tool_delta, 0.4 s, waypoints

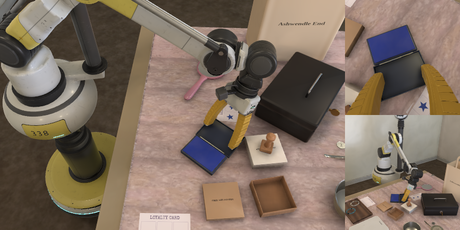R 126 720 478, -29 93 -20, -62 -3 78, 83. Camera 739, -1 79 61, 100 2 0

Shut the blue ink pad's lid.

R508500491495467497503
